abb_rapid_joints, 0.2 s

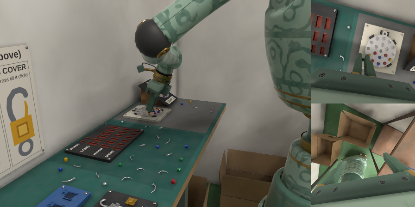R joints 32 -10 15 90 97 155 97, 479 -267 153, 0 0 -100, 0 -100 0, 110. L joints 6 56 -30 103 53 -88 115, 372 446 54, 22 31 -93, 81 -58 0, 8. Torso joints 420. Base. Camera -585 639 392, 93 -21 -31, -22 -97 -1
T_ROB_R: MoveAbsJ [32.3,-9.6,15.3,90.4,96.6,155.1,97.1], vmax, fine, tool0;
T_ROB_R: g_MoveTo 110.0;
T_ROB_L: MoveAbsJ [5.7,56.4,-29.9,103.5,52.8,-88.4,114.7], vmax, fine, tool0;
T_ROB_L: g_MoveTo 8.1;
Set_torso [420.1];
Set_base [0.0,0.0,0.0];

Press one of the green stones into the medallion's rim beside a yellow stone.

T_ROB_R: MoveAbsJ [32.3,-9.6,15.3,90.5,96.5,155.2,96.9], vmax, fine, tool0;
T_ROB_L: MoveAbsJ [9.7,54.1,-30.3,96.7,52.6,-85.7,109.2], vmax, fine, tool0;
T_ROB_L: g_MoveTo 0.4;
Set_base [-0.1,0.0,0.0];
